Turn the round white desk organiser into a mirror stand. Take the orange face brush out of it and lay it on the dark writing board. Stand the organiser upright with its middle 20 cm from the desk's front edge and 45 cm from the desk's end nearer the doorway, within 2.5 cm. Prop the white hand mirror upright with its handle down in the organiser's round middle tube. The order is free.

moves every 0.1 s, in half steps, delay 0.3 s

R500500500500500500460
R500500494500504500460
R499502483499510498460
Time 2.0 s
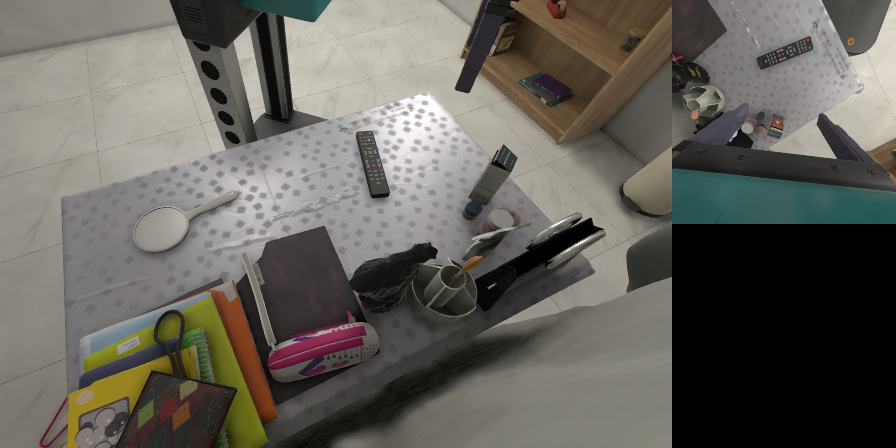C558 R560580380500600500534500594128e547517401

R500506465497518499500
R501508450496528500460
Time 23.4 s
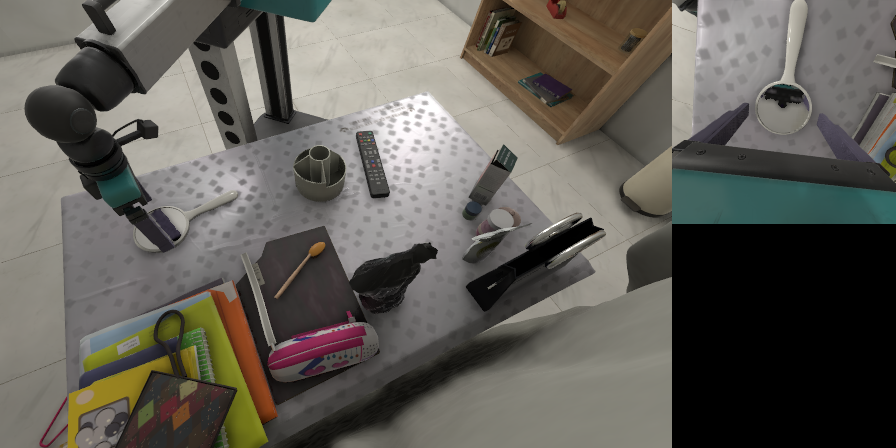C558 R410646336500600500557500418128e419574360

hold
hold
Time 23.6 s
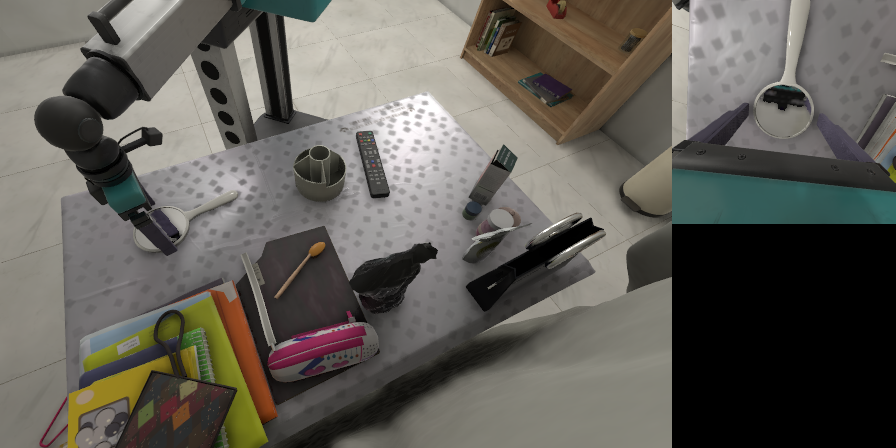C558 R410649336500600500557500418128e419577360

R500498500500500500460
R500498500500500500460
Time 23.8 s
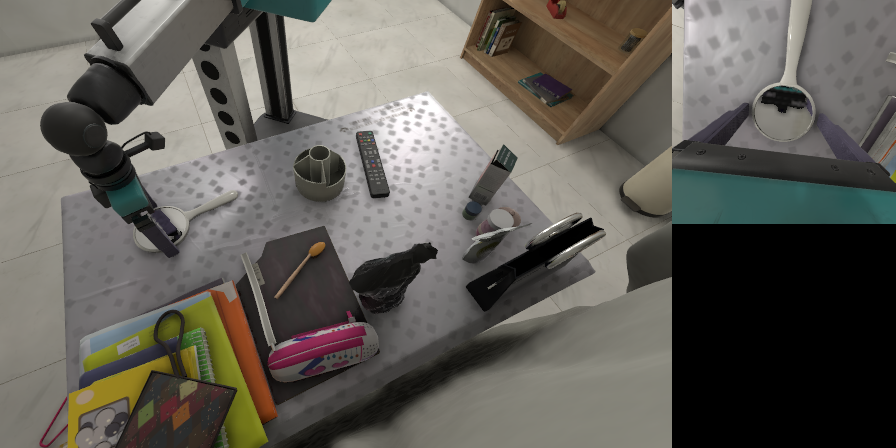C558 R410651336500600500557500418128e419578360

R500498500500500500460
hold
R500500500500500500460
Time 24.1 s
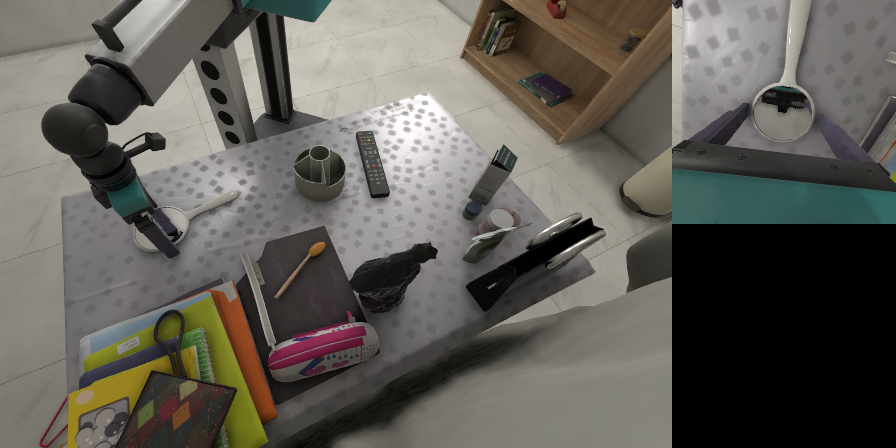C558 R411651336500600500557500418128e419578360

R500500500500500500490
R500498500500500500490
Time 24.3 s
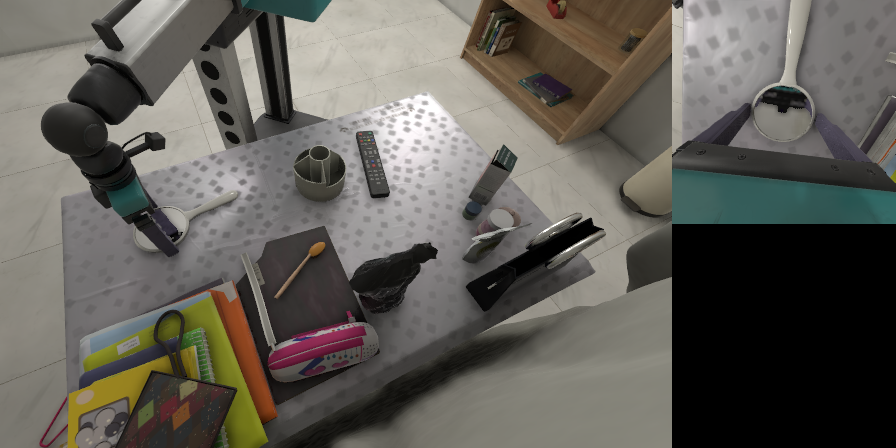C558 R411651336500600500557500418114e419578360

R500492500500500500490
R500482500
R500464500
R500454500
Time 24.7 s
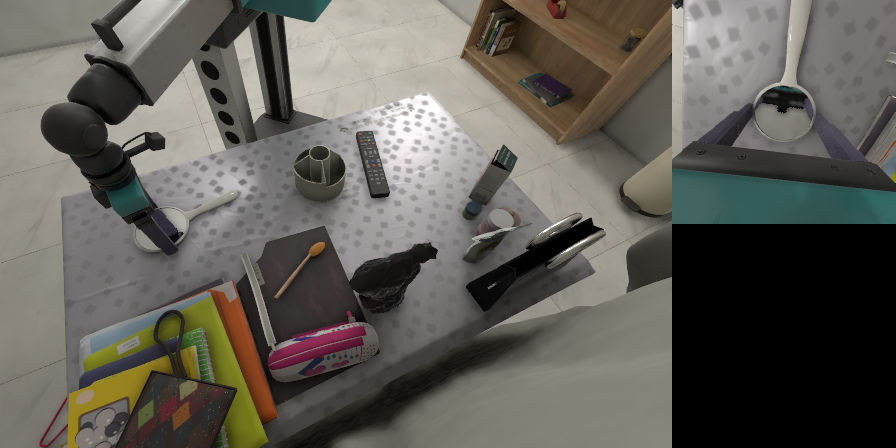C558 R410651336500600500557500418114e419578360

R500460500
R500472500
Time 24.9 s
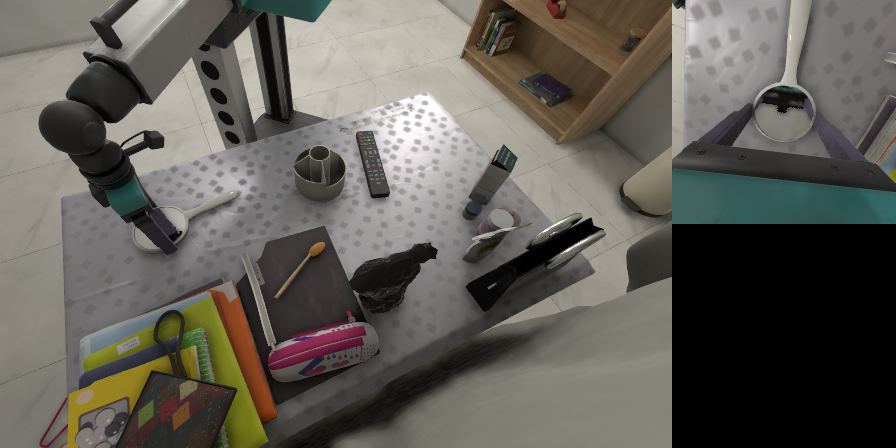C558 R410649336500600500557500418114e419577360

R503486501
R502494499
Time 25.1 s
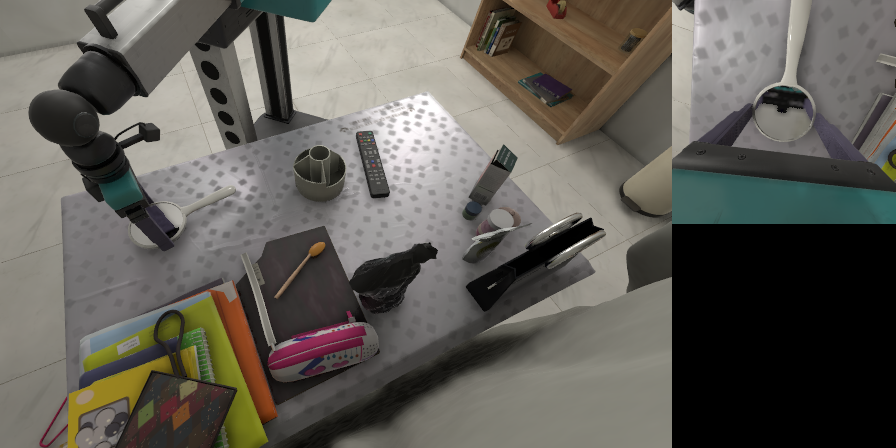C558 R410645336500600500557500418114e419573360

hold
R500498500
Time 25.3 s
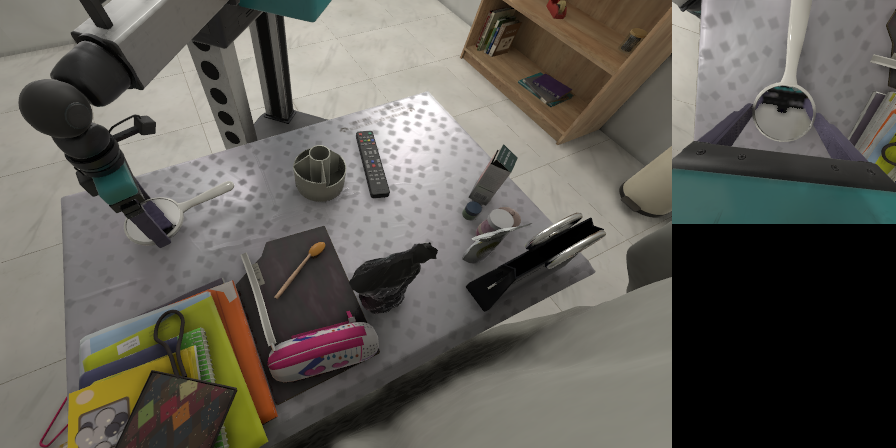C558 R410642336500600500557500418114e419570360

hold
hold
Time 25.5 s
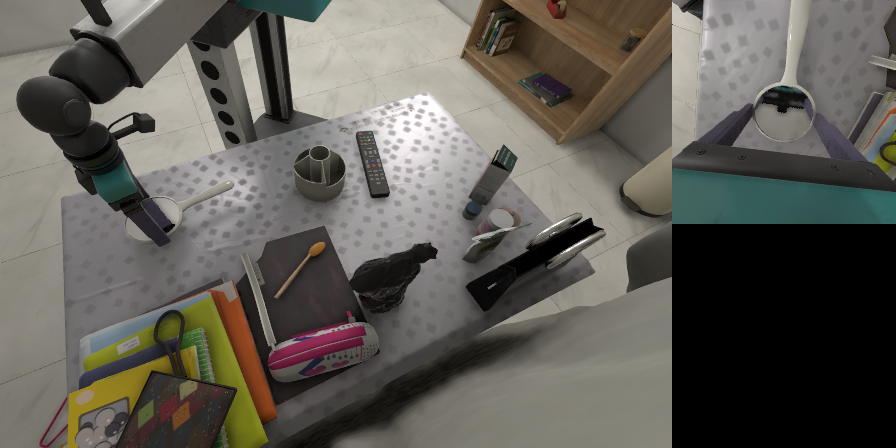C558 R411641336500600500557500418114e419570360

hold
R505488502499500503500
R513476505496500506500
R528454510494500511500
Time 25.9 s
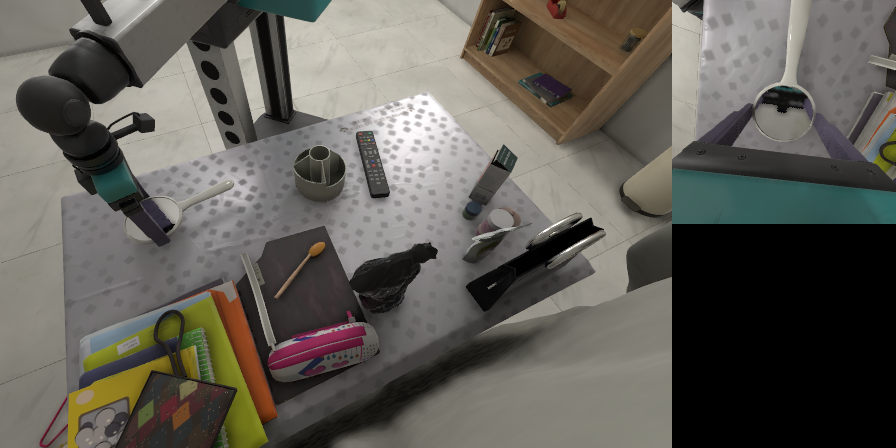C558 R410641336500600500557500418114e419570360

R537434515490502517500
R547418519488502523500
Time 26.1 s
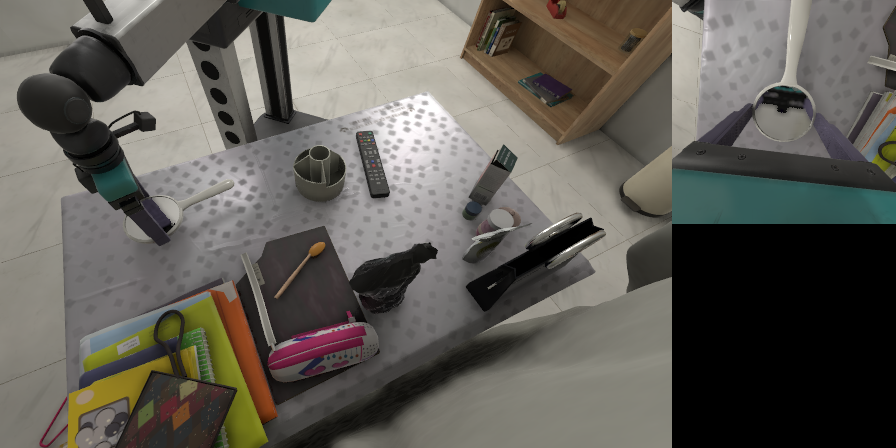C558 R411640336499600499557500418114e420569360

R552410519486502523500
R554406521486502523500
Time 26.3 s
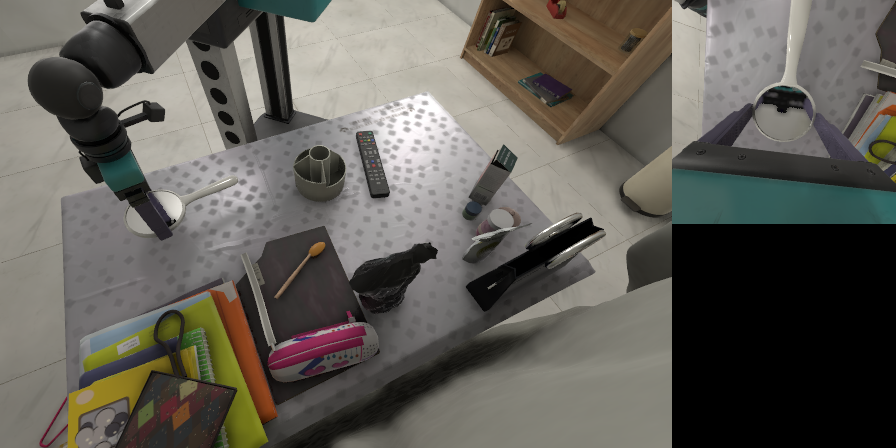C558 R414634337494600496557500418114e424565363

R552406519486502523500
R552406521484502524500
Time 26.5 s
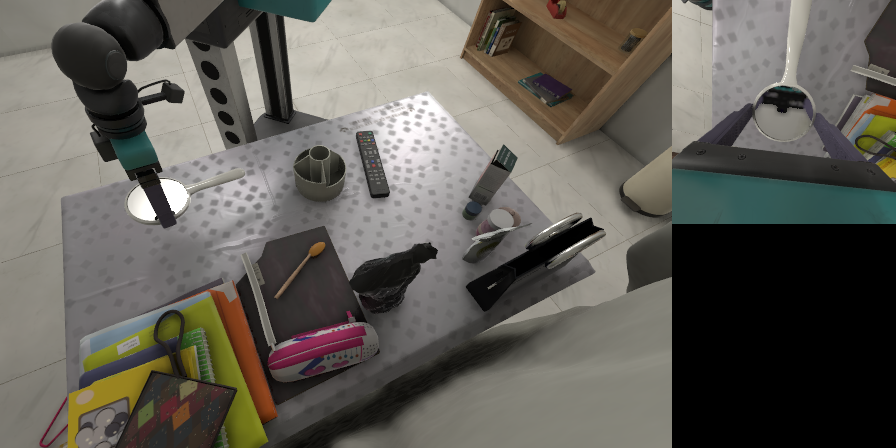C558 R419626340485599491556501417114e433559368

R554408521485502526500
R559410521485502526500
